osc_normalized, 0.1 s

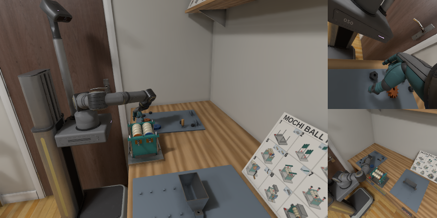R 366 25 869, 0 0 -100, -69 72 0, 48, tips 13 -1 104, 13 83 106, 5 36 63. Base. Camera 405 -1125 1391, 11 92 -37, 99 -13 -5

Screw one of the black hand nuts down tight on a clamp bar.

[-0.002, 0.000, -0.016, 0.000, 0.000, 0.000, 0.22, 0.000, 0.029, -0.002, 0.000, -0.006, -0.005, 0.000, 0.000, 0.000, 0.000, 0.000, 0.000]
